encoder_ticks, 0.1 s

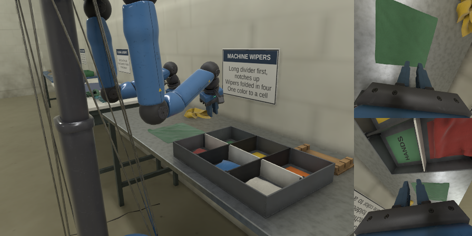R joints -14 -3 117 13 -91 -70, 467 -70 191, 31 31 -90, -95 11 -29, 20. L joints -5 -4 115 -7 -97 -85, 459 204 162, 26 9 -96, 97 2 26, 20. Torso joints 815. Base. Camera -261 -957 512, 50 82 -29, 85 -53 -5
1892,2019,3376,2198,1010,1253,20,1986,2007,3357,1973,944,1087,20,815,0,0,2048

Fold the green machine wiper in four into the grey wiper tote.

1888,2021,3373,2195,1010,1257,20,1991,2008,3355,1977,945,1082,20,815,-3,-32,2047
